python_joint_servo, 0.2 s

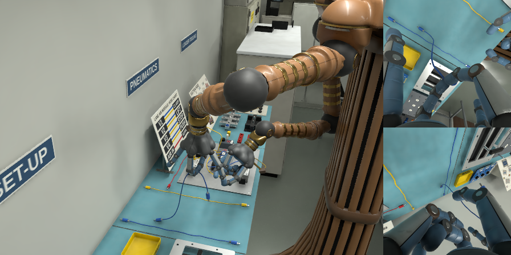R joints -13 -17 -32 117 -8 -54 -2, 442 181 202, 54 50 -67, 49 46 74, 0, tips 0 29 136, 30 0 179, 0 -24 90, -30 0 179. L joints 61 92 -121 123 -107 64 -37, 520 305 295, 0 0 -100, -22 -98 0, 0, tips 0 6 162, 124 0 174, 0 -7 162, -116 0 177. Torso joints 655. Base. Camera 252 1447 1071, 22 -87 -44, -97 -26 2
right.servo_j([-0.218, -0.297, -0.557, 2.044, -0.135, -0.951, -0.038])
right.gripper.move(0.000)
right.move_thumb(0.000, 0.029, 0.136)
right.move_index(0.030, 0.000, 0.179)
right.move_middle(0.000, -0.024, 0.090)
right.move_ring(-0.030, 0.000, 0.179)
left.servo_j([1.067, 1.600, -2.110, 2.146, -1.868, 1.111, -0.645])
left.gripper.move(0.000)
left.move_thumb(0.000, 0.006, 0.162)
left.move_index(0.124, 0.000, 0.174)
left.move_middle(0.000, -0.007, 0.162)
left.move_ring(-0.116, 0.000, 0.177)
torso.move(0.655)
base.move(0.000, 0.000, 0.000)

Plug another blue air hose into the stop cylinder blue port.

right.servo_j([-0.204, -0.213, -0.596, 1.889, -0.149, -0.872, 0.037])
right.move_thumb(0.000, 0.037, 0.119)
right.move_index(0.030, 0.000, 0.178)
right.move_middle(0.000, -0.022, 0.103)
left.servo_j([1.067, 1.630, -2.060, 2.135, -1.794, 1.131, -0.705])
left.move_thumb(0.000, -0.013, 0.144)
left.move_index(0.129, 0.000, 0.171)
left.move_middle(0.000, 0.022, 0.133)
